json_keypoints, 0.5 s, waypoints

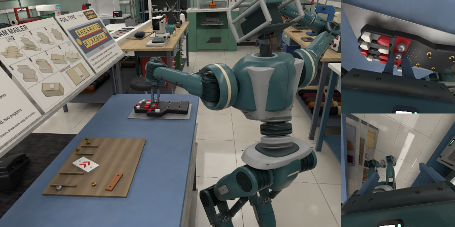R 312 -310 321, 0 0 -100, 0 -100 0, 110. L 540 272 60, -35 24 -90, -56 -83 0, 20. Base. Camera -787 800 646, 82 -38 -43, -44 -90 -5
{"right": {"points": [311.5, -310.7, 441.5, 311.6, -245.4, 321.6, 311.5, -375.4, 321.3]}, "left": {"points": [582.3, 242.5, 168.5, 529.0, 255.2, 60.0, 551.1, 288.0, 60.1]}, "base": [0.0, 0.0, 0.000]}

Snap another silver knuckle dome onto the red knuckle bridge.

{"right": {"points": [312.0, -310.5, 441.3, 312.1, -245.2, 321.5, 312.0, -375.2, 321.2]}, "left": {"points": [582.6, 242.6, 173.4, 532.0, 259.4, 64.9, 548.4, 283.8, 65.0]}, "base": [0.0, 0.1, 0.000]}
